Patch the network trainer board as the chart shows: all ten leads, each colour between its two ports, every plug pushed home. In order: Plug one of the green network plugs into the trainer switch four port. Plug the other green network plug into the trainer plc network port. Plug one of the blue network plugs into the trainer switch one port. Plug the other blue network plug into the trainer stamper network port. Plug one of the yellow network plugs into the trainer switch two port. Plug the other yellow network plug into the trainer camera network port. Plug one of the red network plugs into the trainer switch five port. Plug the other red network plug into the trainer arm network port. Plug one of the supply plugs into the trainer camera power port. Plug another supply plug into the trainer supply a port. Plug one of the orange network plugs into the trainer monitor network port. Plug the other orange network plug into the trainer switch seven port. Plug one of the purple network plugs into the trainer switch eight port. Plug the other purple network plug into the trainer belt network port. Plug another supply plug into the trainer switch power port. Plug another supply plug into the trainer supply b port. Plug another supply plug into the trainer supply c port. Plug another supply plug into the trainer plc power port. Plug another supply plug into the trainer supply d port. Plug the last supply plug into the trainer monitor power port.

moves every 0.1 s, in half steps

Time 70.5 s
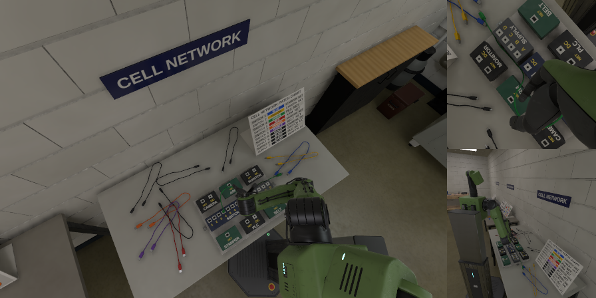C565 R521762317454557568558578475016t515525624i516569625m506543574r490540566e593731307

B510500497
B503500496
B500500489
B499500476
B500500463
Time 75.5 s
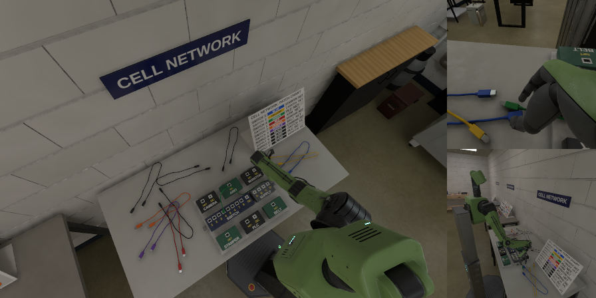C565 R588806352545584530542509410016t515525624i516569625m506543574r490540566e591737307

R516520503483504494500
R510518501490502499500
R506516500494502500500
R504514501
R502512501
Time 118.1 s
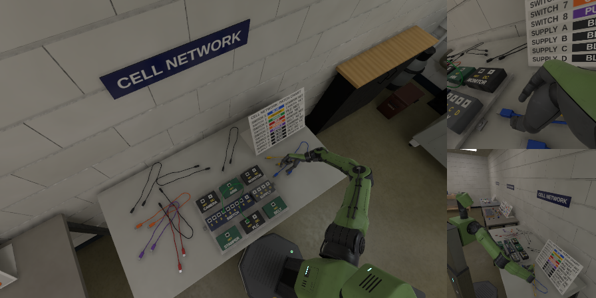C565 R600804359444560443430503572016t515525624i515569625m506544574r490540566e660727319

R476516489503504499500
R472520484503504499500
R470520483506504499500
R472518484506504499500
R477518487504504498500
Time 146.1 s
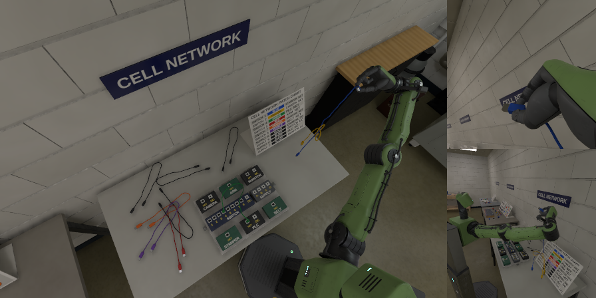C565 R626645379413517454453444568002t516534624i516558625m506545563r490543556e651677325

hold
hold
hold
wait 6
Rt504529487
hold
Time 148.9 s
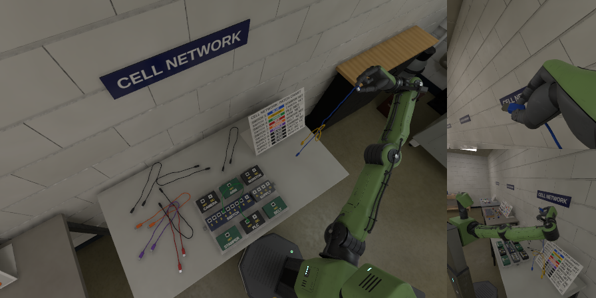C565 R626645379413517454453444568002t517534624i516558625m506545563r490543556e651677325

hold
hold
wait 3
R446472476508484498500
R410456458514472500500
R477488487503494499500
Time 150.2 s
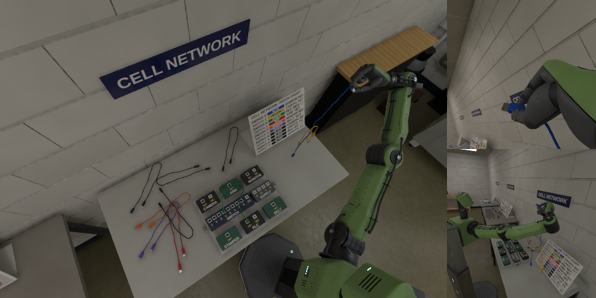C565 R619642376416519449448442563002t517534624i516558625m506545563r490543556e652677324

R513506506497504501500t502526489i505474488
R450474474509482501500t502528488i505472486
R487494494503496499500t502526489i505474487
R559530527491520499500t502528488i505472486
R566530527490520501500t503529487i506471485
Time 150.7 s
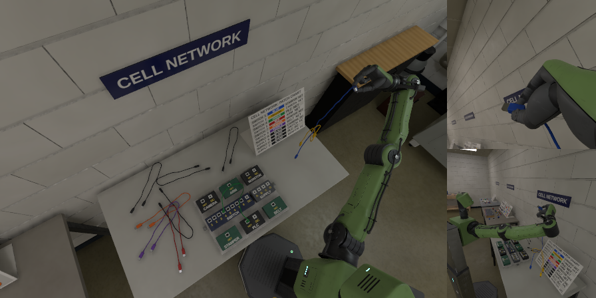C565 R624644378413518453452443567002t517534624i516558625m506545563r490543556e651677324

hold
R506502502
Rt501522491i504478490
Rt500514496i502486495m500500499
Rt500513496
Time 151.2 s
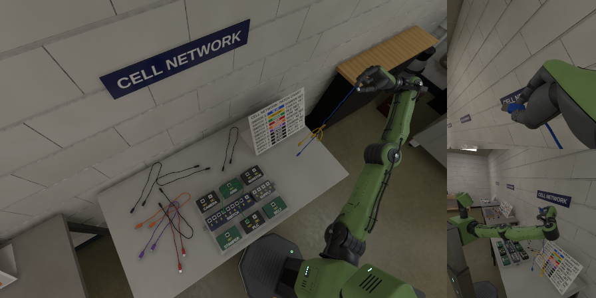C565 R625645379413517454453443568003t516533624i516558625m506545562r490543556e651677325

hold
Ri502487495m500500501
R499500497500502500500
hold
hold
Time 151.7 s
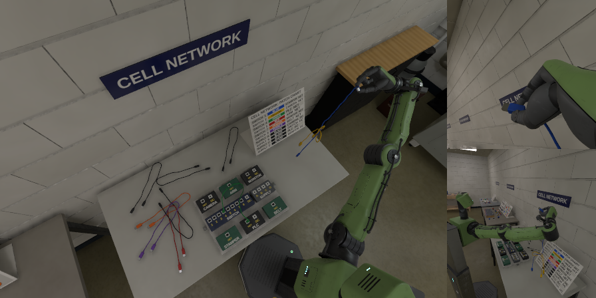C565 R626645379413517454453444568003t516533624i516558625m506545563r490543556e651678324

hold
hold
R500500500
hold
hold
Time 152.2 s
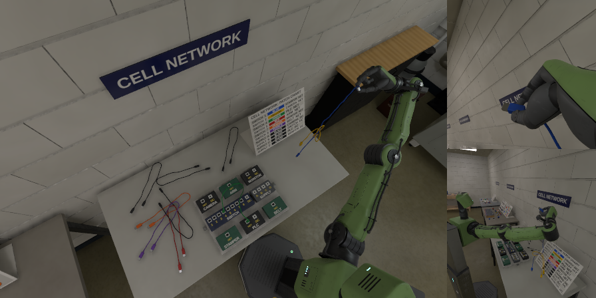C565 R626645379413517455454443568003t516533624i516558625m506545563r490543556e651678324

hold
hold
hold
hold
Re499496502
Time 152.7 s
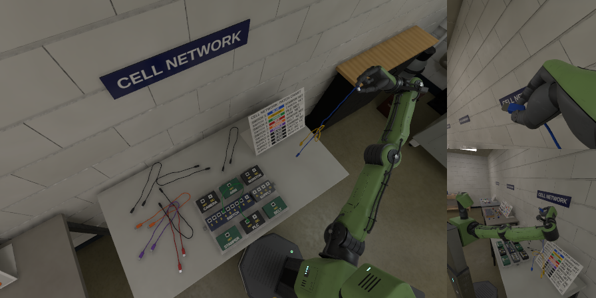C565 R626645379413517455454443568003t516533624i516558625m506545563r490543556e651678324

R498492499e499490502
R498478499e500478500
R499464497e500466500
R499452497e501458498
R499448497e501454498
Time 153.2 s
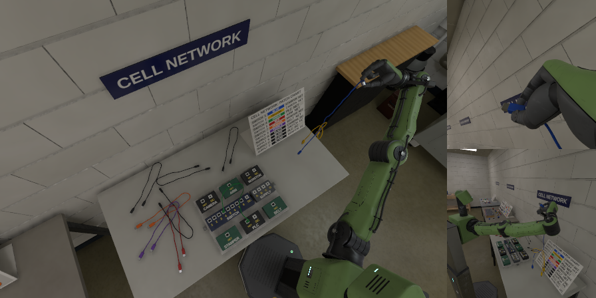C565 R626636379413517455454443568003t516533624i516558625m506545563r490543556e651671324

R500450500t502516495i503485495e501454498
R500452500t502518494i503484494e500456500
R500454500t502519493i503482493e500456500
R500454500t501514495i502487495e500456500
R500454500e500456500
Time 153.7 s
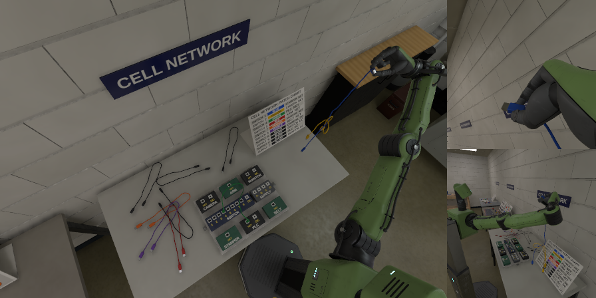C565 R626623379412517455454443568003t517534624i516558625m506545563r490543556e651658324

R500454500e500456500
R500454500e500456500
R500458500e500458500
R500466500e499460502
R500480500e499474502
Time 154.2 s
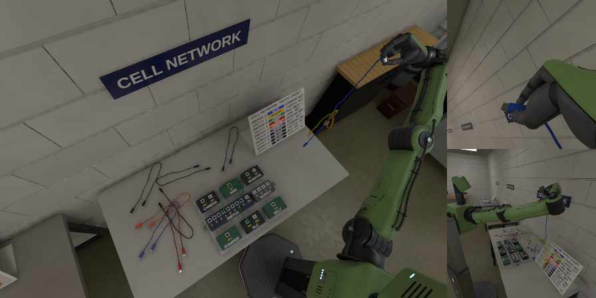C565 R626613379413517454453444568003t517534624i517558625m506545563r490543556e651646325

hold
R498498499t501515495i501485494
Rt502518494i502482493
Rt502522492i503479491
Rt502524490i504477489
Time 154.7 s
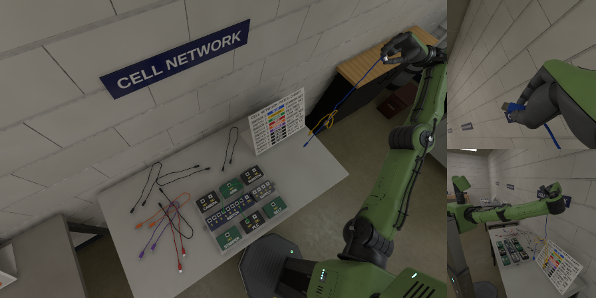C565 R626613379413517454453444568003t517534624i516558625m506545563r490543556e651645325

Rt502526490i505475489
Rt503527489i505474488
Rt503530487i504471486
hold
hold
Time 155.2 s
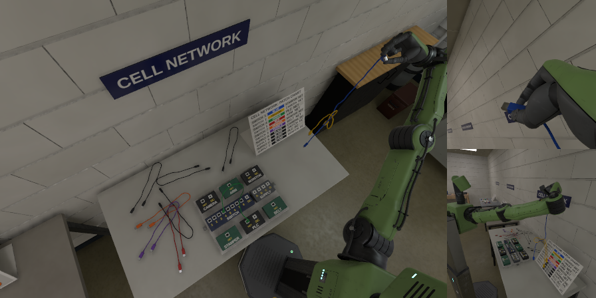C565 R626612379413517454453444568002t517534624i516558625m506545563r490543556e651645325

hold
hold
hold
hold
hold
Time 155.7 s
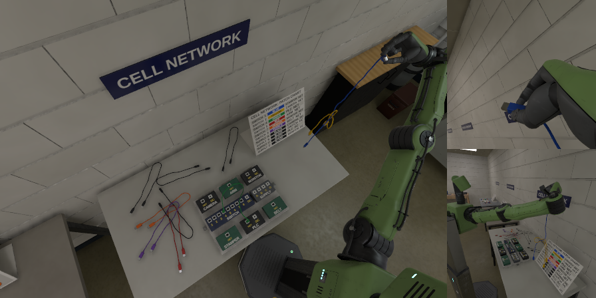C565 R626612379413517454453443568002t517534624i516558625m506545563r490543556e651645325

hold
hold
hold
hold
hold
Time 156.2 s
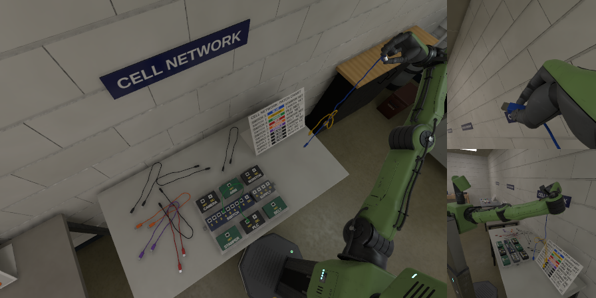C565 R626612379413517454453443568002t517534624i516558625m506545563r490543556e651645325

R495618511494478506500
R490700512491464511500
R497554512498492503500
R507378497505522492500
R503460481502504497500
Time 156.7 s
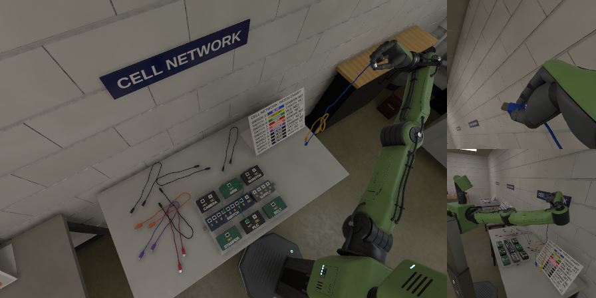C565 R627621383415515450450444567002t517534624i516558626m506545563r490543556e650650327

R488614475496478507500
R485526486499496502500
R494374491507522493500
R499470497504504498500
R498628499493478507500
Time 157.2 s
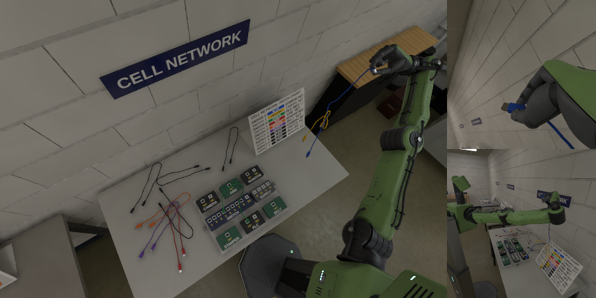C565 R625629378418514445448444564002t517534624i516558626m506545563r490543556e650652327

R505534511496496502500
R508356505507526493500
R504344479509526489500
R495428463
hold
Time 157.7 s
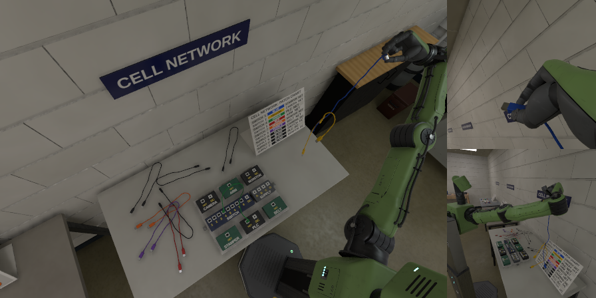C565 R628612380413518454453444568002t517534624i516558626m506545563r490543556e651644324

Rt502526488i505474487
Rt502529486i505471485
R505508515499500502500t502529487
hold
hold
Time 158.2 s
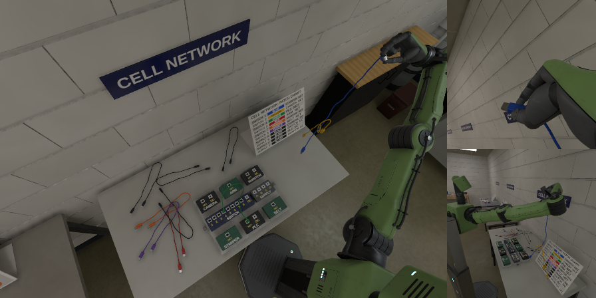C565 R627613380412516454454444569002t517534624i516558625m506545563r490543556e651645325

hold
hold
R494496494
hold
hold
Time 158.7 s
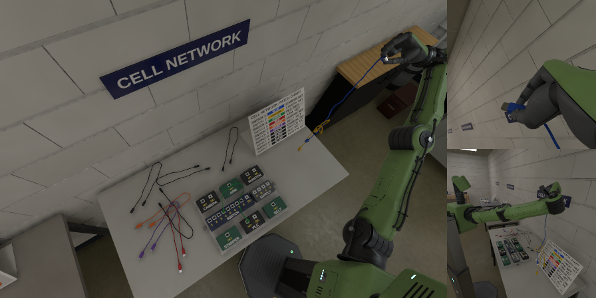C565 R626613379413517454454444568002t517534624i516558625m506545563r490543556e651645325

hold
hold
hold
hold
hold
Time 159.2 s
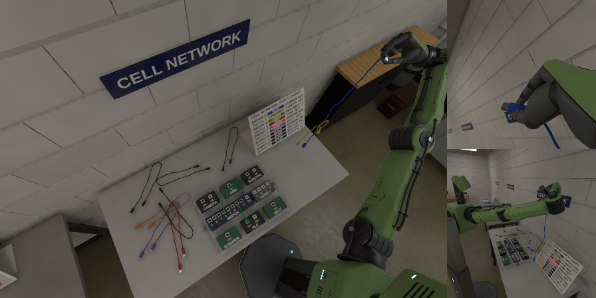C565 R626613379413517454454444568002t517534624i516558625m506545563r490543556e651645325

hold
hold
hold
hold
hold
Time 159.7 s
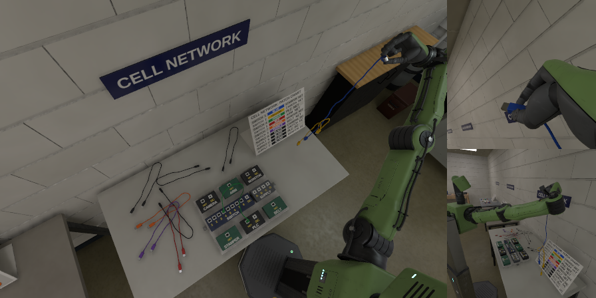C565 R626613379413517454454444568002t517534624i517558625m506545563r490543556e651645325

hold
hold
hold
hold
hold
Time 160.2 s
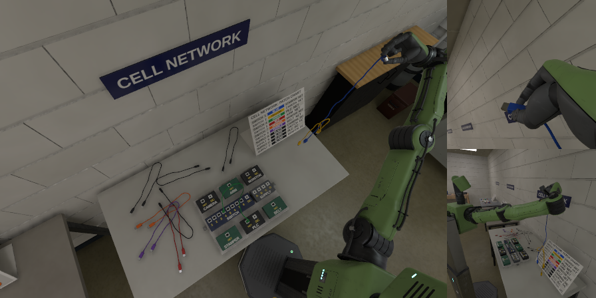C565 R626613379413517454454444568002t517534624i517558625m506545563r490543556e651645325

hold
hold
hold
hold
hold
